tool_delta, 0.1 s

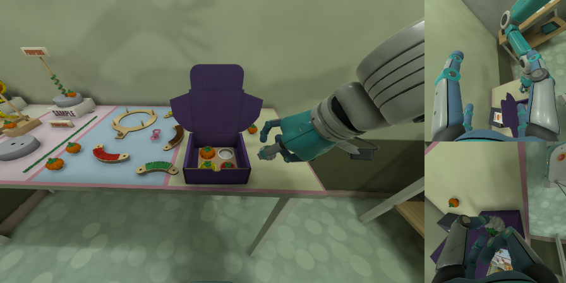R 132 219 225, -24 86 44, -89 -1 -46, 30, tips 0 -22 123, -17 0 79, 0 22 123, -32 0 123. L 8 -165 181, 89 38 26, 28 -1 -96, 126, tips 0 73 123, 73 0 123, 0 -73 123, -73 0 123. Base. Head 0 40. Camera 1095, 0 64 76, 100 0 0

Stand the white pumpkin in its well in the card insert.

R479510500514500523486t500505498i500500500m500493497r500500500 L500500500 B500500500 E500500
